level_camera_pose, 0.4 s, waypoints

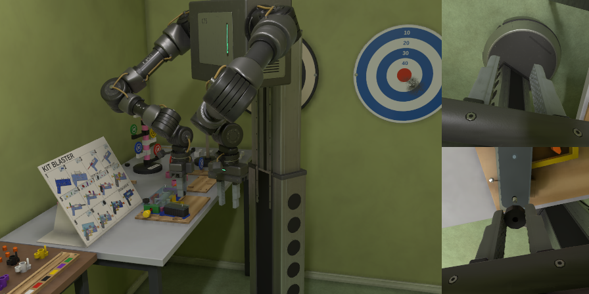R -154 611 1723, 0 100 0, 28 0 96, 23. L 10 535 1408, 0 100 0, -83 0 55, 37. Base. Camera 716, -1 25 97, 100 3 0
R461653681500600500528500596023 L502634602500600500417500555037 B500500500

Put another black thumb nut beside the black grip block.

R461654681500600500528500596014
